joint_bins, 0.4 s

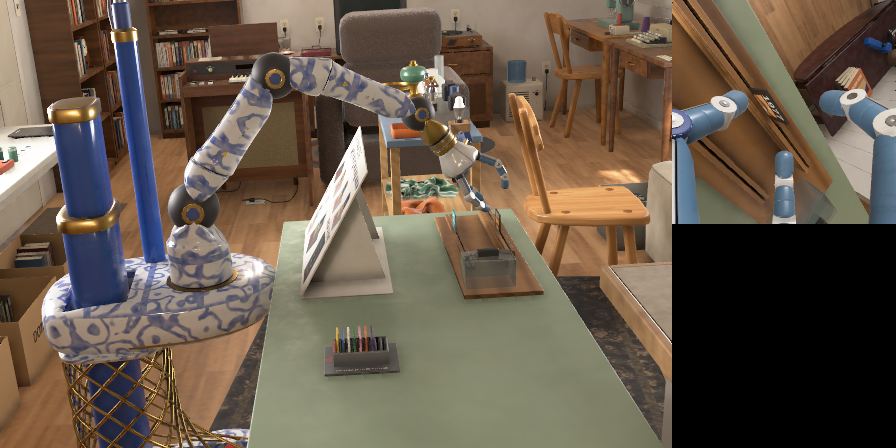R joints -1 30 0 86 -9 26 73, 721 -3 130, 62 -5 -79, 32 -90 31, 66, tips 0 -41 147, 36 20 146, -36 21 147. Torso joints 402. Base. Camera 221 -1841 721, 8 94 -32, 99 -10 -6

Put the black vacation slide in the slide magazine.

128 132 128 124 128 128 127 120 128 128 128 128 128 128 128 128 128 128 128 128 128
